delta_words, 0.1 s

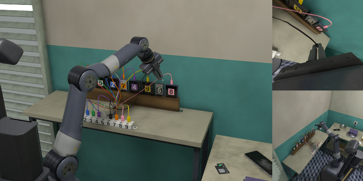R 105 552 1516, 44 83 33, 72 -55 43, 8. Base. Camera 1639, -1 38 92, 100 2 0

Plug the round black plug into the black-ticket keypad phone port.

R left 5 up 11 away 20 tipaway 5 cw 6 tipleft 3 close 7 B500500500
